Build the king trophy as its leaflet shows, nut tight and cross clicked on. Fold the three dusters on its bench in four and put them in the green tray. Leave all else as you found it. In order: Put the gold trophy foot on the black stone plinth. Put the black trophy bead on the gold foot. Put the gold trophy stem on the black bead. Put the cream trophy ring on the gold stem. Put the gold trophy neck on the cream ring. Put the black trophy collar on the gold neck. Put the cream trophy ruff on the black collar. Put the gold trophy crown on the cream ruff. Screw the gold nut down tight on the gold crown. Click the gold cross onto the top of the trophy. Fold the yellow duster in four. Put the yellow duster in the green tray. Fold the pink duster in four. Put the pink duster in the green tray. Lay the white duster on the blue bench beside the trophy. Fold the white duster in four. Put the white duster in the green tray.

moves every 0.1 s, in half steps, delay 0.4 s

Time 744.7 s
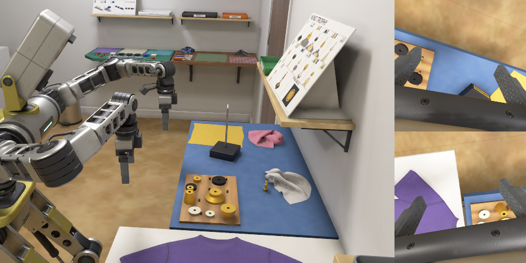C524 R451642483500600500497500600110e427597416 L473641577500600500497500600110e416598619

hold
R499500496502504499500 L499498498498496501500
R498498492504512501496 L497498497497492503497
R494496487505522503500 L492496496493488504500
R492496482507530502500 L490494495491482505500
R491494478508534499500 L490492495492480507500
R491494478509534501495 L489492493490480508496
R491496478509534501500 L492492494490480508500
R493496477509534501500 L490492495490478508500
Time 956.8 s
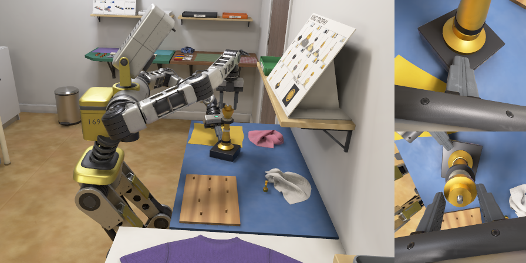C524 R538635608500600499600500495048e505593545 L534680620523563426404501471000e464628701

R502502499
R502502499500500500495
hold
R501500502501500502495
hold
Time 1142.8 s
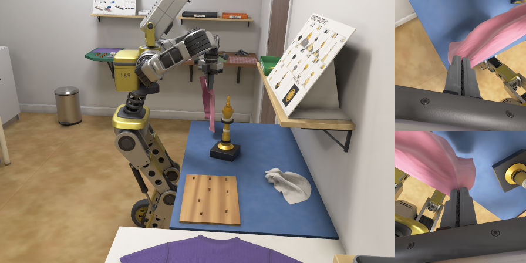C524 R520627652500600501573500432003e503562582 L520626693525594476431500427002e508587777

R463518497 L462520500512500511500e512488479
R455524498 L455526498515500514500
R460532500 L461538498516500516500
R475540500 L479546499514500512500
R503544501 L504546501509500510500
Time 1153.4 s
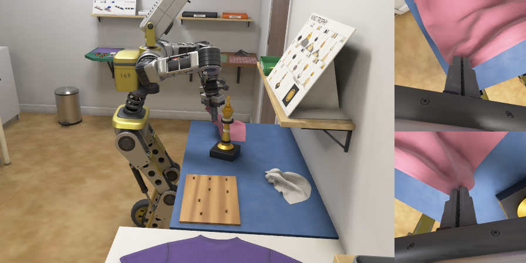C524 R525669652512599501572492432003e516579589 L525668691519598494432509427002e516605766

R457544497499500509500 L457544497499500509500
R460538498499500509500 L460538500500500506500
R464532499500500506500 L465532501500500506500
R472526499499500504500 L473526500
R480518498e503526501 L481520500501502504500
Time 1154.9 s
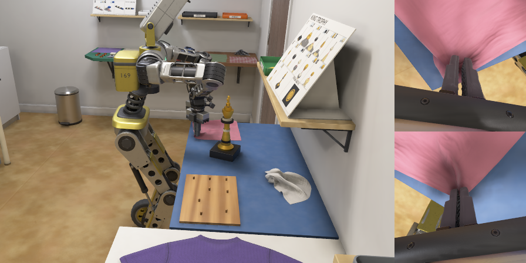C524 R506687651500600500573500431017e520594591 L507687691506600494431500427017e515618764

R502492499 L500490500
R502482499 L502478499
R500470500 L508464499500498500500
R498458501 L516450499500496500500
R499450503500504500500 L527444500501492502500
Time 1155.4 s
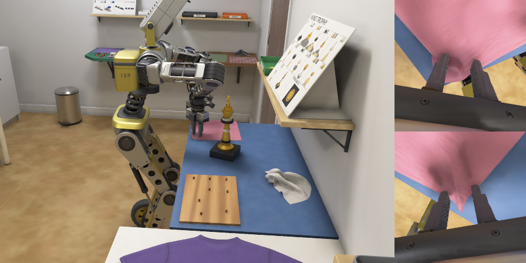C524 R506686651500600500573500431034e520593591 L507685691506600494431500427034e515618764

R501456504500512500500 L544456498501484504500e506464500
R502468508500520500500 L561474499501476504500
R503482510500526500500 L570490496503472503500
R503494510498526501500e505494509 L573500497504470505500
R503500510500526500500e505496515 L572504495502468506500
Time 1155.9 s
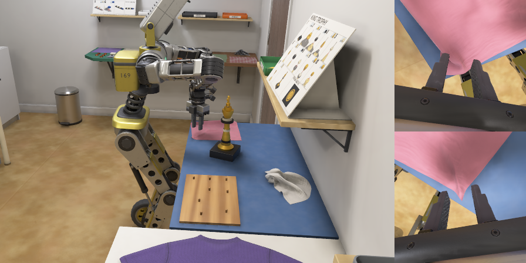C524 R506674652500600500568500427034e518586589 L515673690505600495439499421034e516610765

R502502512500526500500 L570504496501468504500
R503504516500524500500 L569504492503470503500
R504504520500524500500 L567504487503468503500
R504504524500526500500 L558506477501468502500
R505504528500526500500 L548506467500468500500
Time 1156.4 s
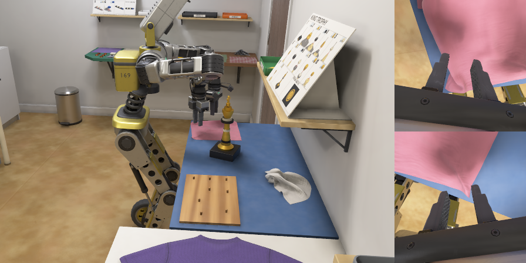C524 R507673654500600500550500414034e518585591 L533673689502600498461499408034e518609761

R505504536500524500500 L540506460500470500500
R507504540500524500500 L529506459500474500500
R506504544500526500500 L520506464499480498500
R507504548500526500500 L513504475499486498500
R507504546500522500500 L506502487
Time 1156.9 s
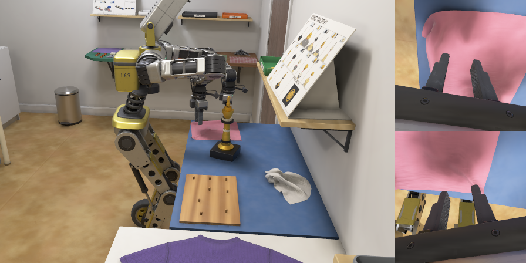C524 R508674663500600500526500404034e522587598 L548675681499600500493500400034e522611749

R507504540502518499500
R505502530502516499500
R503502522500512500500
R502500512
R501500504 L500500500
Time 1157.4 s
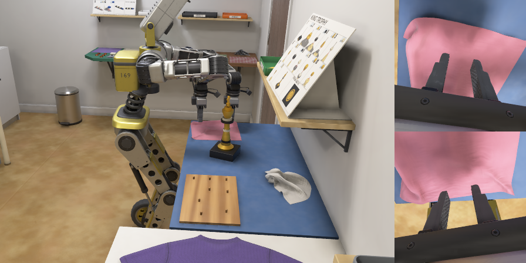C524 R510675674500600500505500400034e525590610 L551675677500600500501500400034e523612743

hold
hold
Re499490504
Re497472511
Re494458521
Re492452526
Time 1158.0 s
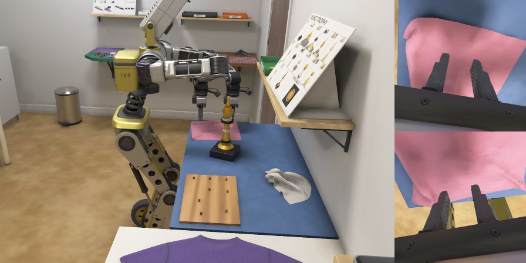C524 R511675677500600500501500400034e525591612 L551675677500600500501500400034e523612743

Re492460521
hold
hold
R500518500 L500520500
R501538502 L501538502
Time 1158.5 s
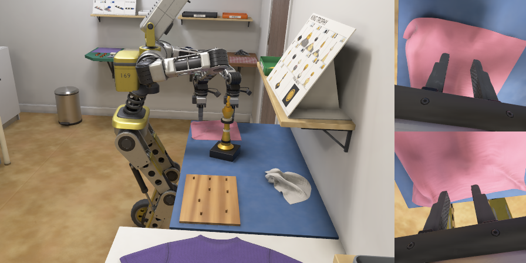C524 R511675677500600500502500400034e524581617 L551675677500600500501500400034e523612743

R501546502500502500500 L501546502
R500544500 L500544500
R498542501 L500544500
R500540500 L500540500
R501526502e502512512 L500524500500502500500
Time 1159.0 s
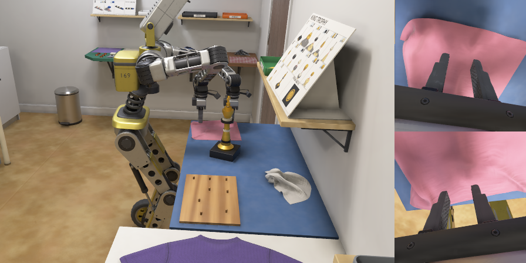C524 R511681677500600500501500400034e525585620 L551681677500600500501500400034e522615742

hold
hold
hold
hold
hold
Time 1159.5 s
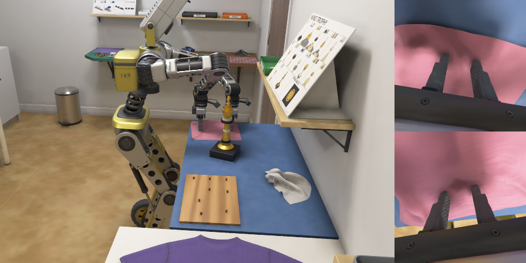C524 R511690677500600500501500400033e526590623 L551690677500600500500500400034e522619741

R499502498 L500502500
L500504500
R500502500
hold
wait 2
R500504500 L500504500
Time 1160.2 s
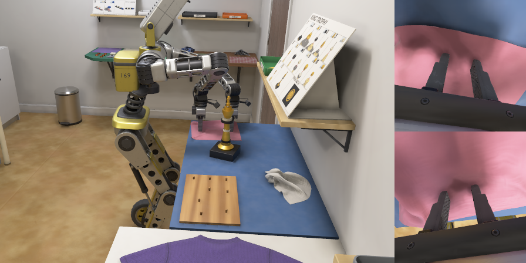C524 R511690677500600500501500400033e526590622 L551690677500600500500500400034e522619741

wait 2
L500506500
R500506500
R500506500500500500495 L500506500500500500495
hold
R500504500
hold
R500504500500500500496 L499504503500500500496
hold
R502506499500500500495 L500506500500500500495
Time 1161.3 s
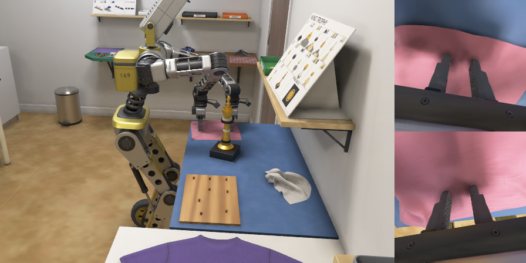C524 R511690677500600500501500400029e526591623 L551690677500600500500500400029e522619741

hold
R499504498500500500496 L500506500501500502496
hold
R502504499500500500496 L501506502500500500495
R502506499
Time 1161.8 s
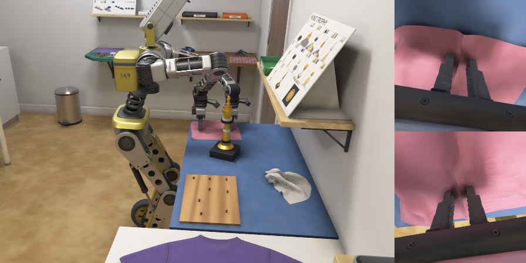C524 R511690677501600500501500400016e526591623 L551690677500600500500500400016e522619741

R500506500501500502497 L499506503500500500497
hold
R499504498498500501497
hold
R500504500500500500506
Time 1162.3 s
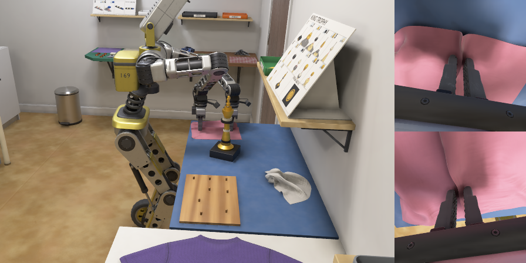C524 R511690677500600500501500400009e526591622 L551690677500600500500500400007e522619741

R500506500
hold
hold
R500504500500500500497 L500506500501498502497
hold
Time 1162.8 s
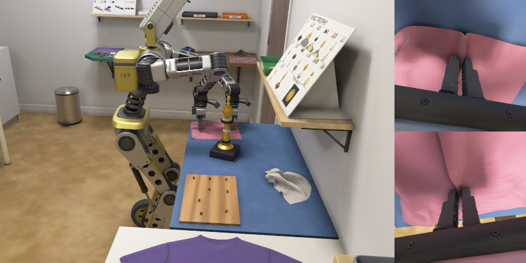C524 R511690677500600500501500400008e526591622 L551690677500600500500500400007e522619741

R500504500500500500505 L498506501500500500500
R500506500 L498506501500500500505
R500506500500500500495 L498504501500500500495
hold
L501506502
R502504499
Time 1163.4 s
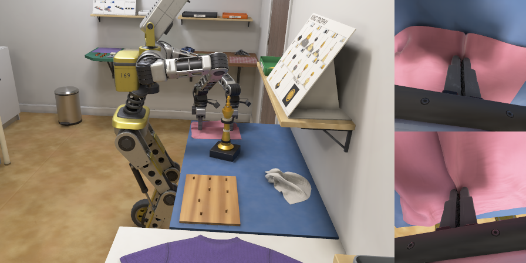C524 R511690677500600500501500400005e526591623 L551690677500600500501500400002e522619741

hold
hold
R500506500
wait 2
R501492497 L500492500
R501476497 L500476500
R502456499 L502454499
R502444499 L504442499
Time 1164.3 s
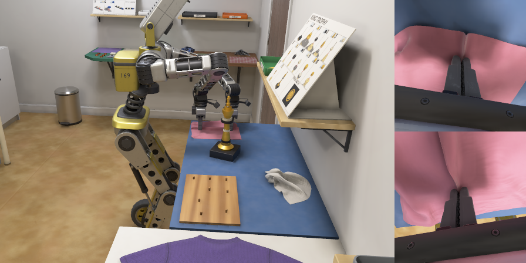C524 R511690677500600500501500400002e526591623 L551690677500600500501500400002e522619741

R503440497 L503440497
R503440497 L503442497
R503440495 L503440495
R504442494 L504440492
R505442490e486462475 L506442487
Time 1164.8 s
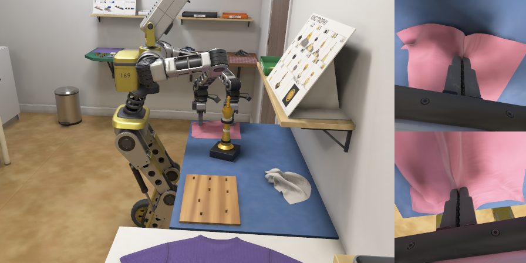C524 R511680677501600500501500400002e524583618 L551680677500600500501500400002e523613742

R506444487 L508444487
R508450487 L506448487
R507456489 L507458489
R506466492 L505468490
R504476494 L504474494
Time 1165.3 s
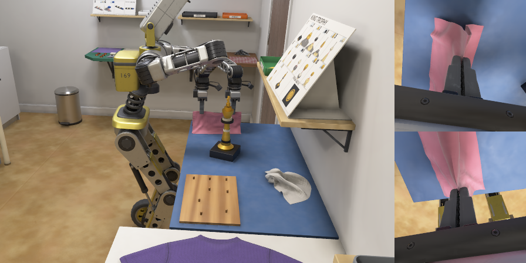C524 R513662674501600500501500400002e521573611 L553662674500600500501500400002e524605740

R501488497 L501486497
hold
hold
hold
hold
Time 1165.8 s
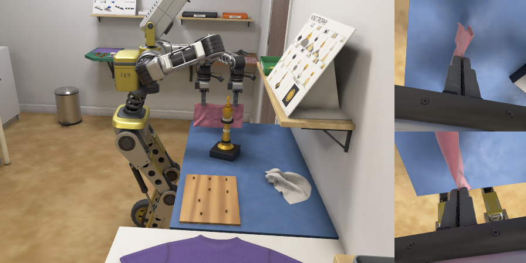C524 R514654672500600500501500400002e518569607 L554654672500600500501500400002e524601738

hold
hold
hold
hold
hold
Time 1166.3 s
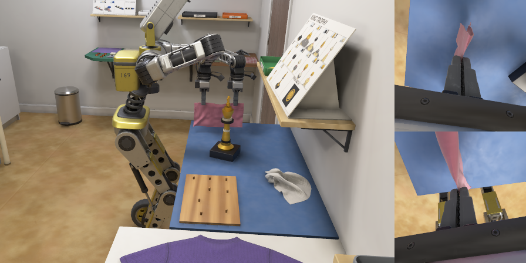C524 R514654672500600500501500400002e518569607 L554654672500600500501500400002e524601738

hold
hold
hold
hold
hold
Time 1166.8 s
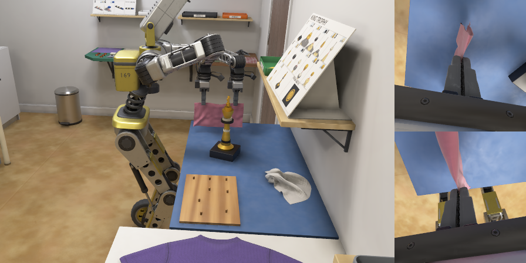C524 R514654672500600500501500400002e518569607 L554654672500600500501500400002e524601738

hold
hold
hold
hold
R499502511 L500502513
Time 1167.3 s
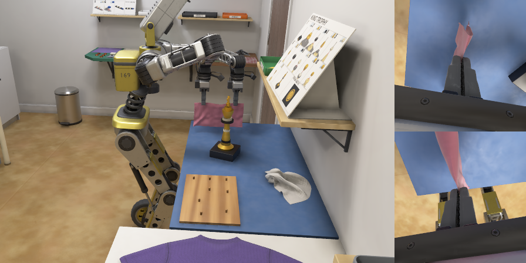C524 R514654672500600500501500400002e518569607 L554654672500600500501500400002e524601738

R500504525 L500504527
R498506540 L500506540
R499506549 L499508549
R498508553 L498510553
R498510553 L496510554
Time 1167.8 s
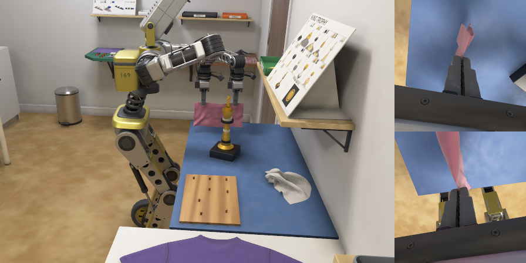C524 R514654675500600500501500400002e519570609 L554654675500600500501500400002e524601741

R497516549 L496516547
R498526540 L500526538
R501536516 L501536516
R501544491 L500544494
R501542470 L501540470
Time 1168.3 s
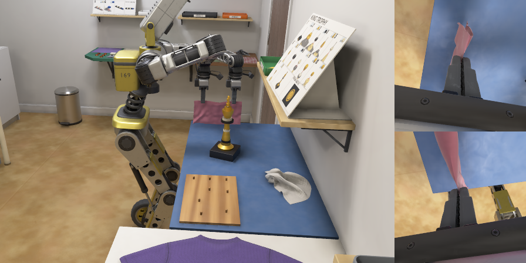C524 R513657689500600500501500400002e521573623 L553657688500600500501500400002e521603753

R502534460e502504474 L502534460
R500528454 L502528453
R500524454 L502526453
R502526455 L502528455
R502532455 L501532458
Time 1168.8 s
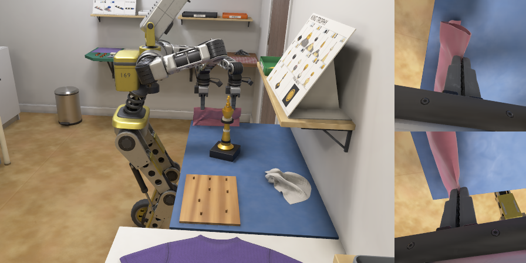C524 R514667686500600500501500400002e523577623 L553668686500600500501500400002e522608750

R501534458 L501532458
R500534460 L502534460
R500536462 L502536461
R500538462 L500538462
R502536468 L500536468
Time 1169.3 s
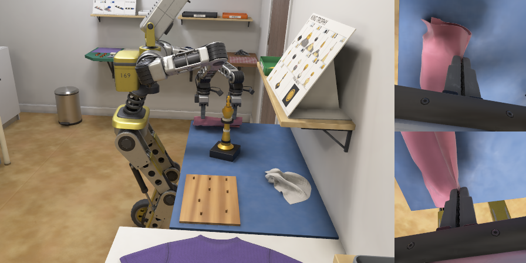C524 R514675673500600500501500400002e523579615 L554676673500600500501500400002e523613738

R501532472e503526476 L502530474
R501524479e502528474 L500524479
R499518485e501524479 L499518484
R500510494 L499510492
hold
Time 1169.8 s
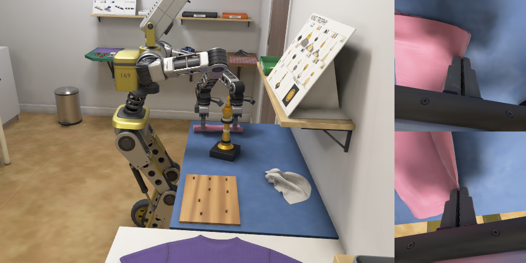C524 R514685664500600500501500400002e524585608 L554685664500600500501500400002e522618728

hold
hold
R499498498500500500514 L500500500500500500514
R501500496 L501500497
R500500494500500500528 L501498496500500500517
R499494492 L501494491
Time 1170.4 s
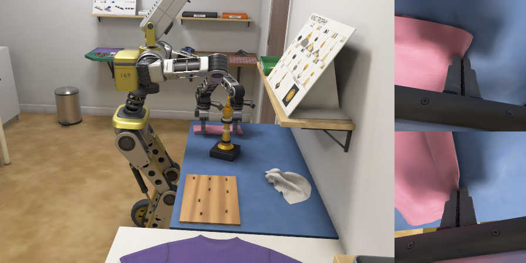C524 R514688662500600500501500400002e524589606 L554688662500600500501500400002e522619725

R501486491500500500507 L501486489500500500506
R501468496 L500468494
R501456502 L499456504
R499470503 L501460523
R501488502 L500470540
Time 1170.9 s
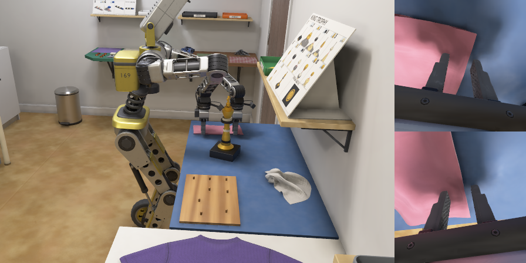C524 R514686660500600500501500400040e523587604 L554686660500600500501500400039e522618724

R505486509500492500500 L503470560
R508476518500484500500 L503464575
R511478522500474500500 L501460582
R516486516500468500500 L502460584
R517494513500466500500 L500466584
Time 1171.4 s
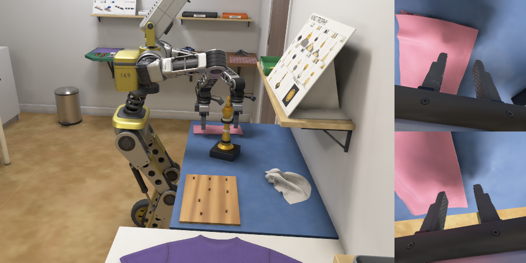C524 R514679661500600500501500400040e522583602 L554677666500600500501500400039e523613733

R514496512500464500500 L496472585501500502497
R514498510500464500500e501498510 L493480588
R516498510500466500500 L491488589
R516500510500466500500 L487492590
R514500510500464500500 L487494588
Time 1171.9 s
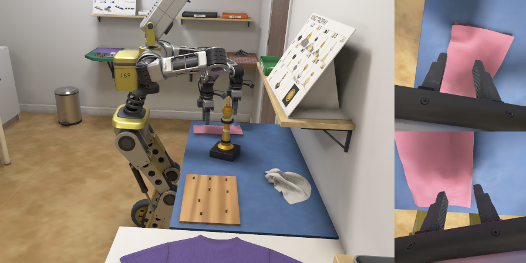C524 R518675665500600500528500404040e522582605 L555667689500600500501500400039e520608755

R514500510500464500500 L488494580
R515502508500466500500 L491496568500500500497
R515502508500466500500 L493496555
R513502508500466500500 L494498540
R516500510500464500500 L499498521
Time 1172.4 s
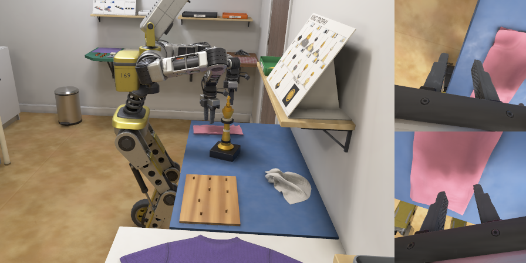C524 R522675668500600500559500419040e523582607 L552664713500600500501500400036e511606775

R516500510500464500500 L500500506
R515502508500466500500
R513502508500466500500
R515502508500466500500e502502506
R515502508500466500500e502502506
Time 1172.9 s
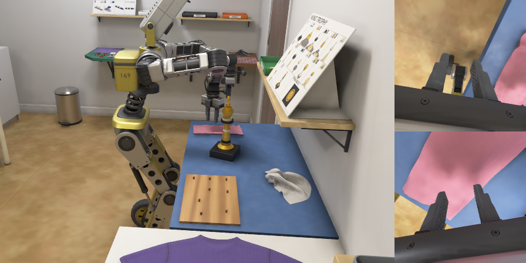C524 R527675671500600500584500446040e524584608 L550663724500600499501499400033e506606781

R516502510502464499500e502504506
R514502510500464500500
R513500508500468500500
R511500507500474500500
R509500503500480500500
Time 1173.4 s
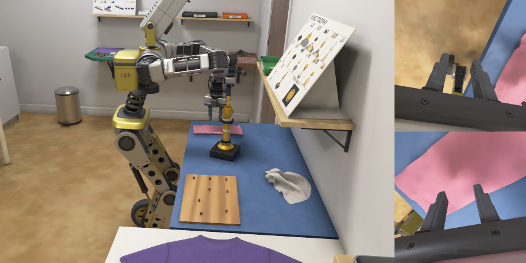C524 R530676673500600500596500473040e524586610 L550663724500600500501500400033e506605781

R505502503500486500500
R503502503500492500500
R503500501
hold
hold
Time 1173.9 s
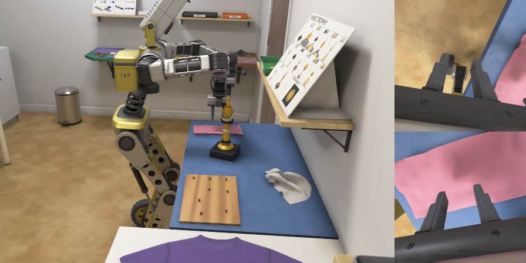C524 R533676675500600500600500498040e525588612 L550663724500600500501500400033e506605781

hold
hold
Re498484507
Re495466518
Re495466523
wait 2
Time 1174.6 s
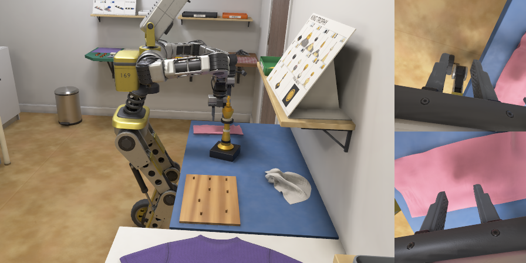C524 R534676675500600500600500500040e525586612 L550663724500600500501500400033e506605781

hold
R500506500
R500514500
R500520500
R500524500
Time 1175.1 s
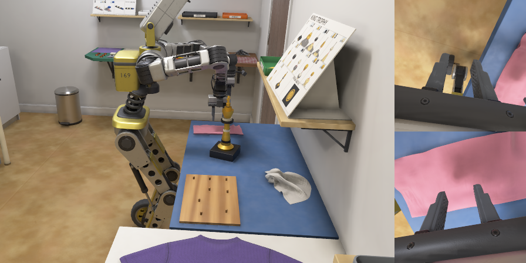C524 R534676675500600500600500501040e524582615 L550663724500600500501500400033e506605781

R500526500
R500526500
R502526499
R500526500
R500524500
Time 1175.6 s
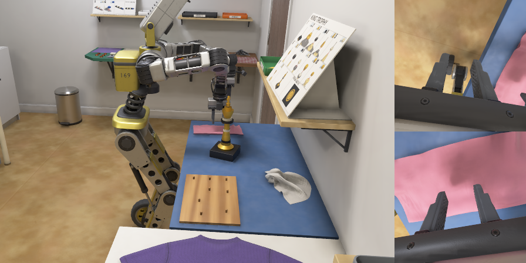C524 R534682675500600500600500501040e525586616 L550663724500600500501500400033e506605781

R500520500
R500516500
R500512500
hold
R500502500
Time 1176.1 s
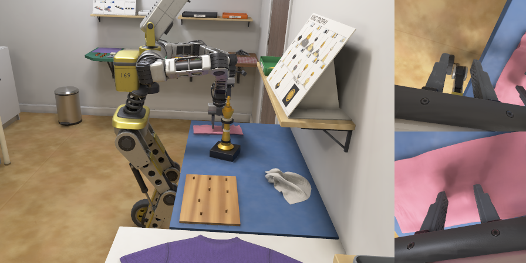C524 R534689675500600500600500501040e526590618 L550663724500600500501500400033e506605781

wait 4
R500502500
R500504500
R500506500
hold
hold
R500504500500500500495
hold
R500506500
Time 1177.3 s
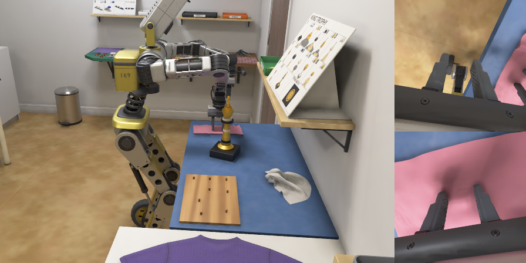C524 R534690675500600500600500500040e526591618 L550663724500600500501500400033e506605781

hold
R500506500500500500496
hold
R499504498
hold
R500506500500500500496
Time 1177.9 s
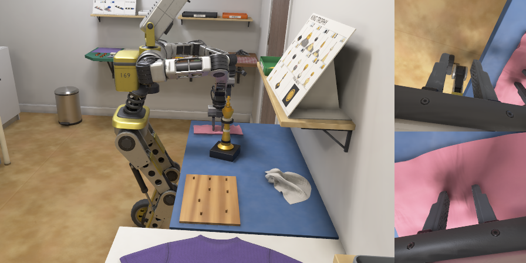C524 R534690675500600500600500500032e526591618 L550663724500600500501500400033e506605781

hold
R499504498
hold
R500506500500500500495
hold
R497504499
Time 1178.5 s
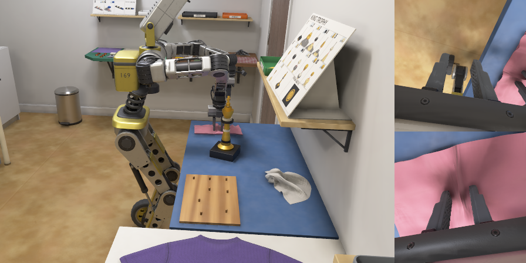C524 R534690675500600500600500500028e526591618 L550663724500600500501500400033e506605781

hold
R499504498501500502496
hold
R500506500
hold
R499506498500500500496
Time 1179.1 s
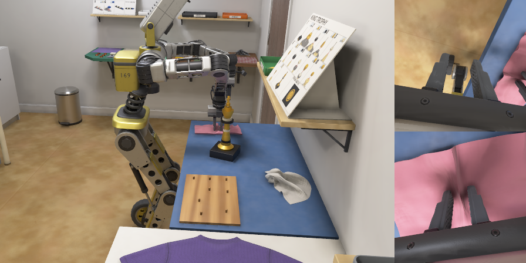C524 R534690675500600500600500500020e526591618 L550663724500600500501500400033e506605781

hold
R497504499
hold
R499506498498500501495
hold
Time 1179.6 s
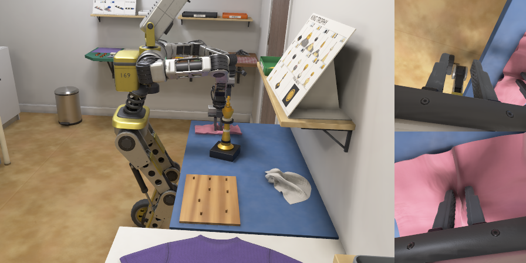C524 R534690675500600501600500500016e526591618 L550663724500600500501500400033e506605781

hold
hold
R499506498500500500497
hold
hold
R500504500
